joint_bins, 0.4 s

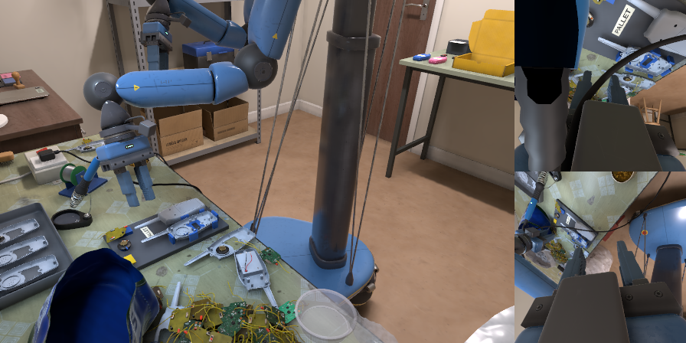R joints -16 5 118 29 -108 45, 432 -10 291, 5 50 -87, -26 -83 -49, 50. L joints 12 12 80 -23 -101 -63, 452 386 131, -23 35 -91, -75 -66 -7, 27. Torso joints 739. Base. Camera 301 1057 552, -12 -87 -49, -99 14 0

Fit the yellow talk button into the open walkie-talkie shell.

98 141 105 157 150 181 136 135 156 80 106 148 92 74 128 128 128 128
